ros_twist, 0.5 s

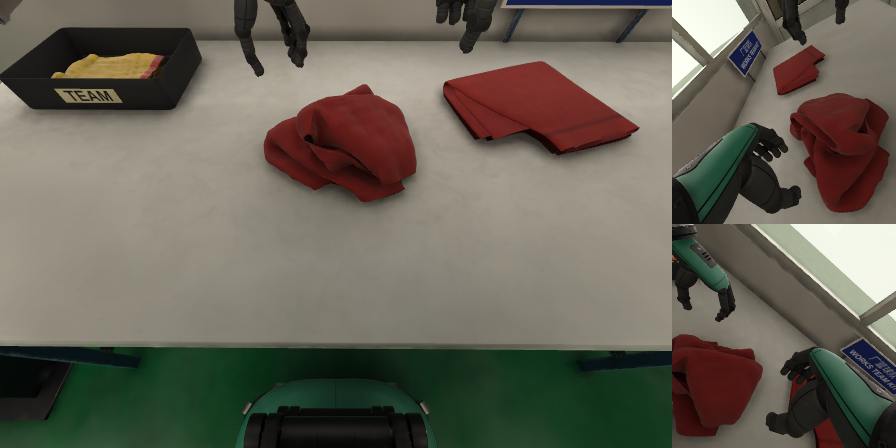R 560 -142 1019, -1 5 -100, 100 8 -1, 57, tips 15 11 125, 21 83 125, 4 83 125, -13 83 122, -28 86 109. L 649 93 934, -9 -4 -99, -47 88 1, 51, tips 15 -14 124, 21 -80 125, 4 -80 125, -12 -81 122, -28 -83 109. Base. Head 0 41. Camera 202 0 1149, 54 0 -84, 0 -100 0

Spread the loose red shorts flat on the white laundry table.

right_twist: {linear: {x: 0.000, y: 0.000, z: 0.000}, angular: {x: 0.00, y: 0.00, z: 0.00}}
right_gripper: {position: 0.057}
right_thumb: {thumb_x: 0.000, thumb_y: 0.000, thumb_z: 0.000}
right_index: {index_x: 0.000, index_y: 0.000, index_z: 0.000}
right_middle: {middle_x: 0.000, middle_y: 0.000, middle_z: 0.000}
right_ring: {ring_x: 0.000, ring_y: 0.000, ring_z: 0.000}
right_little: {little_x: 0.000, little_y: 0.000, little_z: 0.000}
left_twist: {linear: {x: 0.024, y: -0.030, z: -0.059}, angular: {x: 0.00, y: 0.01, z: -0.39}}
left_gripper: {position: 0.051}
left_thumb: {thumb_x: 0.000, thumb_y: 0.000, thumb_z: 0.000}
left_index: {index_x: 0.000, index_y: 0.000, index_z: 0.000}
left_middle: {middle_x: 0.000, middle_y: 0.000, middle_z: 0.000}
left_ring: {ring_x: 0.000, ring_y: 0.000, ring_z: 0.000}
left_little: {little_x: 0.000, little_y: 0.000, little_z: 0.000}
cmd_vel: {linear: {x: 0.000, y: 0.000}, angular: {z: 0.000}}
head: {pan: 0.00, tilt: 0.00}
